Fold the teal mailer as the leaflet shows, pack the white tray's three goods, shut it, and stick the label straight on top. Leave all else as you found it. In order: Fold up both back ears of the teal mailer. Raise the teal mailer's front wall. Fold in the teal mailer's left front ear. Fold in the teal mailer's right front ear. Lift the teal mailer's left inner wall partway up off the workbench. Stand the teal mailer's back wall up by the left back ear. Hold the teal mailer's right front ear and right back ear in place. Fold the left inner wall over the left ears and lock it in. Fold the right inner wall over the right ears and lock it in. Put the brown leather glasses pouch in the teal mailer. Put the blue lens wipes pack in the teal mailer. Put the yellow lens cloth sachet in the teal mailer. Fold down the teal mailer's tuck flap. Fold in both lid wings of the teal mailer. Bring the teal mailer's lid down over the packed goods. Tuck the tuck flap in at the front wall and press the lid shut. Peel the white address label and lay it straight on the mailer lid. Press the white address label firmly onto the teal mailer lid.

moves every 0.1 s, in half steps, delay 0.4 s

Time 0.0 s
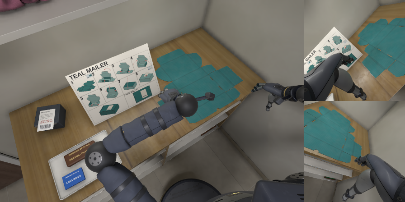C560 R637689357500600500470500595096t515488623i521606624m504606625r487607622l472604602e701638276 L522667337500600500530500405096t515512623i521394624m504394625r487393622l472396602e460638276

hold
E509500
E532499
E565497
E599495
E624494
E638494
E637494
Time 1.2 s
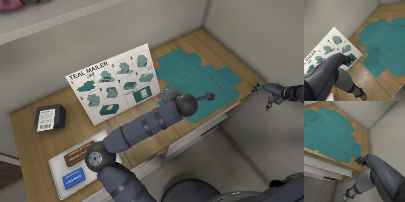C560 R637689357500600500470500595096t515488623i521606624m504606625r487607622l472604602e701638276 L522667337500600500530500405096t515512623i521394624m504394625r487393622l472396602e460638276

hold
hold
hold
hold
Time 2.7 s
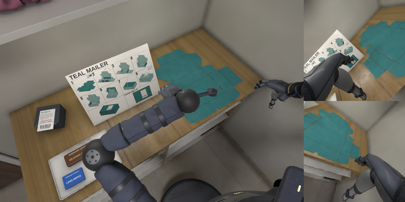C560 R637681357500600500470500595096t515488623i521606624m504606625r487607622l472604602e701632276 L522660337500600500530500405096t515512623i521394624m504394625r487393622l472396602e460632276

R500460500e500460500 L500460500e500460500
R499460498e500460500 L500460500e500460500
R500460500e500460500 L500462500e500460500
R500460500e500460500 L500460500e500460500
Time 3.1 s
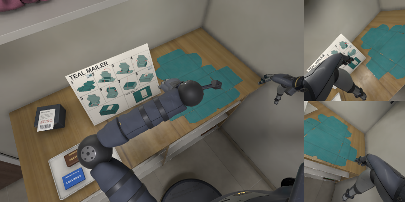C560 R637671357500600500470500595096t515488623i521606624m504606625r487607622l472604602e701623276 L522649337500600500530500405096t515512623i521394624m504394625r487393622l472396602e460622276

R500462500e500462500 L499460498e500460500
R499462498e500462500 L499462498e500462500
R500462500e500462500 L500464500e500462500
R500468500e500462500 L500470500e498466501
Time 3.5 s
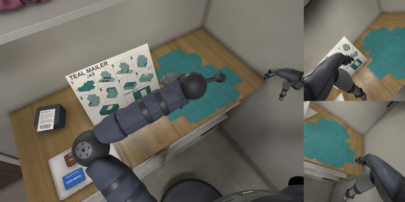C560 R637662357500600500470500595096t515488623i521606624m504606625r487607622l472604602e701614276 L522641337500600500530500405096t515512623i521394624m504394625r487393622l472396602e460614276

R500482500e500470500 L500482500e497474500
Re502488499 L500494500
hold
hold
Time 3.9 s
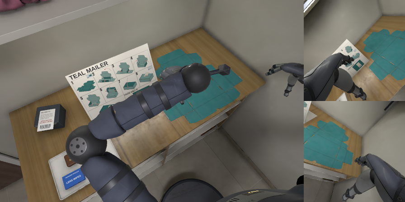C560 R637653357500600500470500595096t515488623i521606624m504606625r487607622l472604602e701605276 L522632337500600500530500405096t515512623i521394624m504394625r487393622l472396602e460605276

hold
hold
hold
L499502498499502498500
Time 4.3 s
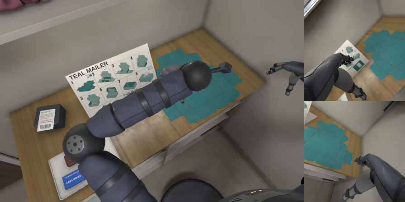C560 R637652357499600500470500595096t515488623i521606624m504606625r487607622l472604602e701602276 L522631337500600500530500405096t515512623i521394624m504394625r487393622l472396602e460602276

L502508499498506497500
L500516497499510496500e492530499
L499522496498514494500e488542497
L498528497496516491500e481552492
L496534495496520488500e480560487
L492538493499522488500e478568481
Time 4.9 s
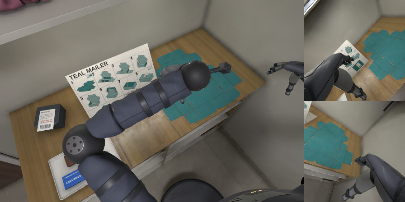C560 R637652357500600500470500595096t515488623i521606624m504606625r487607622l472604602e701602277 L523632337501600499528499404096t515512623i521394624m504394625r487393622l472396602e460603276

L490542493500524487500e478572474
L486544491502524486500e477578467
L479546489504524489500e480584460
L472548486506522491500e482584453
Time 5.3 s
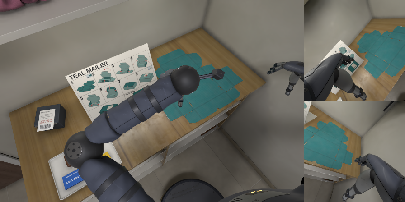C560 R637652357500600500470500595096t515488623i521606624m504606625r487607622l472604602e701602277 L522638336507600496516495401096t515512623i521394624m504394625r487393622l472396602e456614274

L468548484508520491500e478574441
L464550482511518494500e481572436
L458548482513518497500e486568433
L456546478513516500500e488558429
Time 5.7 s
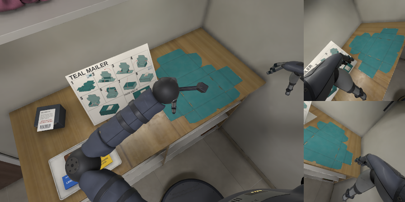C560 R637652357499600500470500595096t515488623i521606624m504606625r487607622l472604602e701602277 L520647334515599496497496400096t515512623i521394624m504394625r487393622l472396602e451631267

L455544477512512503500e491550429
L456542476512510506500e492542430
L456538476512510509500e492530433
L459534476510510510500e494524436
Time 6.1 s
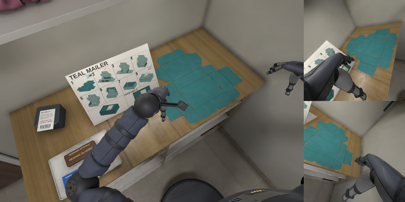C560 R637652357500600500470500595096t515488623i521606624m504606625r487607622l472604602e701602277 L512658330519598501483504402096t515512623i521394624m504394625r487393622l472396602e447646254

L462530476510508510500e496518442
L469524479509506511500e497514450
L474518482507506510500e498508461
L479514486506506508500e498504468
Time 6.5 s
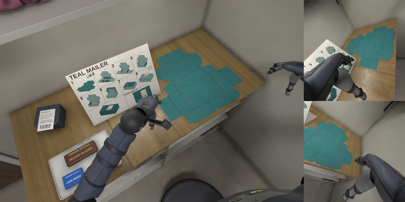C560 R637652357500600500470500595096t515488623i521606624m504606625r487607622l472604602e701602277 L502667326516598508474512404096t515512623i521394624m504394625r487393622l472396602e445655238

L484512489502504506500e499504478
L491506494501502504500
hold
hold
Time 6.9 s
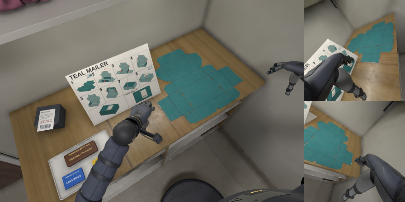C560 R637652357500600500470500595096t515488623i521606624m504606625r487607622l472604602e701602277 L494672321509598515468517407096t515512623i521394624m504394625r487393622l472396602e445658227

hold
hold
R493500498498502504500
R481502495495502514500
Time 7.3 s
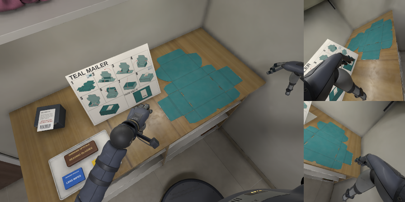C560 R637652357500600500470500595096t515488623i521606624m504606625r487607622l472604602e701602277 L492674320506599516465517408096t515512623i521394624m504394625r487393622l472396602e445659224

R467504490493504523500e500506503
R455504487490508533500e500508503
R442502484486512544500e503514500
R429496484480514553500e502522506
R420488481475516562500e502522506
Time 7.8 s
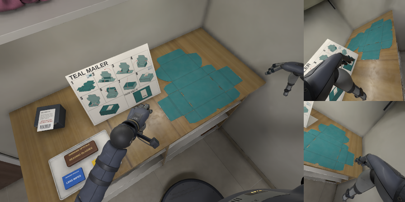C560 R634652357493600498471500596096t515488623i521606624m504606625r487607622l472604602e701603277 L492674320506599516465517408096t515512623i521394624m504394625r487393622l472396602e445659224

R417478480468522570500e500526507
R417466483462526575500e502526506
R419452486455528582500
R426442496446532587500
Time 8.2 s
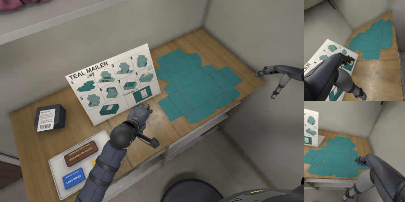C560 R619652353459590488479504598096t515488623i521606624m504606625r487607622l472604602e701606278 L492674320506599516465517408096t515512623i521394624m504394625r487393622l472396602e445659224

R439434506437534591500
R456436518429536595500
R474440535422538595500
R491450547415538596500
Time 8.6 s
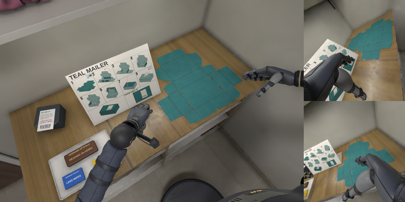C560 R599642349414546479491526596096t515488623i521606624m504606625r487607622l472604602e701612279 L492674320506599516465517408096t515512623i521394624m504394625r487393622l472396602e445659225

R508464557410538597500
R523476566406538597500
R535490572403536597500
R541506570403534597500e483544518
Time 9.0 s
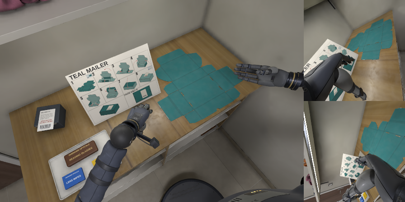C560 R591625355404470502481566572096t515488623i521606624m504606625r487607622l472604602e701621282 L492674320506599516465517408096t515512623i521394624m504394625r487393622l472396602e445659225

R540530562403532597500e482550516
R535554549403530594500e479550516
R524572535403528590500
R511586517403526584500
